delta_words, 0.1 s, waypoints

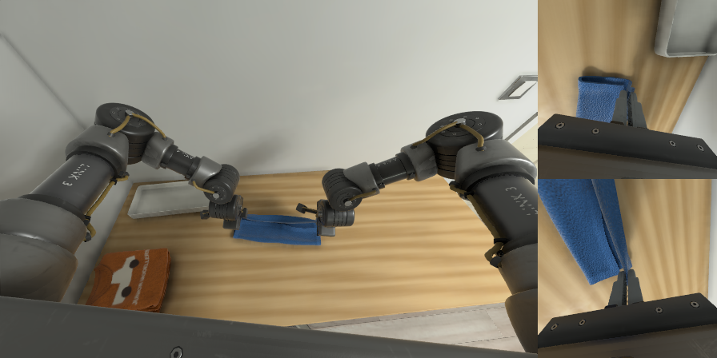R 184 638 333, 4 93 37, 8 -37 93, 5. L -115 655 363, 3 93 37, 8 -37 93, 4. Base. Head 5 50. Camera 707, 0 77 64, 100 0 0

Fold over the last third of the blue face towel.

R left 3 down 16 near 21 tipaway 3 close 1 L down 9 near 13 tipaway 6 open 1 B500500501 E504499
